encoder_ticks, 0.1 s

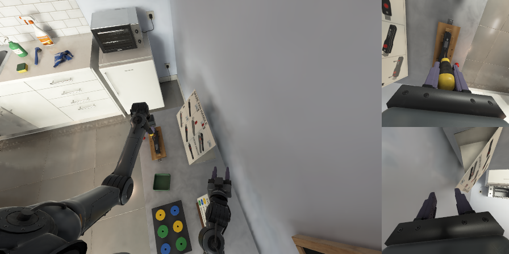R joints -16 6 -43 110 34 -27 -28, 436 -14 299, 87 19 -46, -35 89 -29, 46. L joints 15 8 20 78 14 -96 9, 479 453 213, -2 0 -100, -71 71 1, 30. Torso joints 745. Base. Camera 218 31 1011, 44 24 -87, 48 -88 0
1867,2111,1564,3296,2432,1738,1729,46,2218,2137,2277,2937,2212,959,2154,30,745,0,0,2048

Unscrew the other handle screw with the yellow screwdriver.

1867,2111,1564,3296,2432,1738,1729,46,2248,2149,2316,2894,2052,977,1945,0,745,0,0,2048
